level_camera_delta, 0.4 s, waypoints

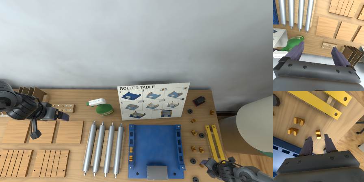R 415 898 -125, 0 100 0, 67 0 -74, 40. L -390 652 114, 0 100 0, -100 0 0, 94. Base. Head 0 69. Camera 964, 0 93 36, 100 0 0

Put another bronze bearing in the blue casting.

R498535500501501500500 B500500500
